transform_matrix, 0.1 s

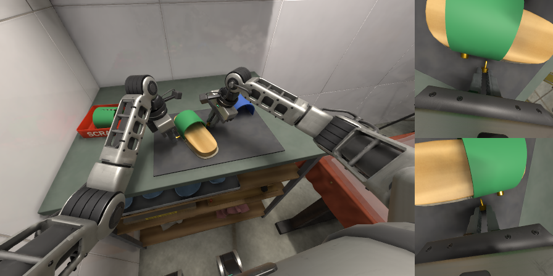R 551 -161 30, 26 30 -92, 90 28 34, 13. L 505 -2 30, 2 -21 -98, -95 -30 5, 11. Camera 117 -22 428, 65 -19 -73, -27 -96 0
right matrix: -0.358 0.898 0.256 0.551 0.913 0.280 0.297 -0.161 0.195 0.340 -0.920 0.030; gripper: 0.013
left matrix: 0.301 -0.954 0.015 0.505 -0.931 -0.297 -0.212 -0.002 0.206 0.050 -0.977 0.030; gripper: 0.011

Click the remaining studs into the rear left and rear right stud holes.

right matrix: -0.338 0.904 0.263 0.549 0.921 0.260 0.291 -0.157 0.195 0.340 -0.920 0.030; gripper: 0.000
left matrix: 0.285 -0.959 0.011 0.506 -0.936 -0.281 -0.212 -0.006 0.206 0.050 -0.977 0.030; gripper: 0.000
